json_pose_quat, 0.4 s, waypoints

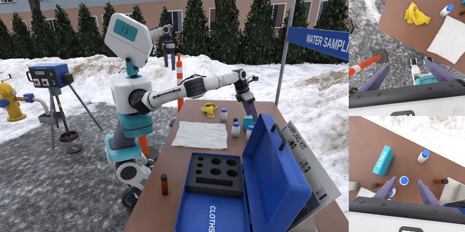R 620 -414 170, 38 -12 -92, -28 -96 0, 75. L 386 213 371, 0 0 -100, 0 -100 0, 128. Base. Camera -165 -1213 667, 34 85 -42, 92 -39 -5
{"right": {"position": [0.620, -0.414, 0.170], "rotation": [0.031, 0.970, -0.140, 0.198], "gripper": 0.075}, "left": {"position": [0.386, 0.213, 0.371], "rotation": [0.000, 1.000, 0.001, 0.000], "gripper": 0.128}, "base": [0.000, 0.000, 0.000]}

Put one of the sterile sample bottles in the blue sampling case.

{"right": {"position": [0.630, -0.406, 0.124], "rotation": [0.039, 0.962, -0.193, 0.187]}}
